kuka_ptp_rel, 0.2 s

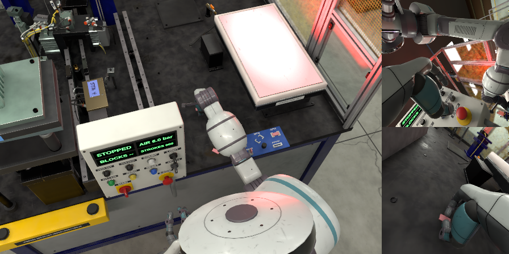R joints 31 18 11 93 -3 -82 27, 708 -509 0, -2 1 -100, 76 -65 -2, 1, tips 24 41 133, 27 72 135, 9 54 87. L joints -12 29 -27 128 -24 42 -7, 335 -37 181, 78 -60 14, 48 44 -76, 50, tips 21 -23 153, 30 -93 154, 6 -93 154. Torso joints 538. Base. Camera -23 203 1413, 41 -36 -84, -68 -74 -1

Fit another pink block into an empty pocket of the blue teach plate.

R: PTP_REL {A1 0.23, A2 0.11, A3 0.05, A4 0.67, A5 0.09, A6 -0.89, A7 -0.16}
R: GRIP(0.6)
R: SET_middle({middle_x 0.0, middle_y -0.3, middle_z -2.7})
L: PTP_REL {A1 -0.06, A2 0.01, A3 0.02, A4 0.01, A5 0.01, A6 0.04, A7 -0.03}
L: GRIP(50.4)
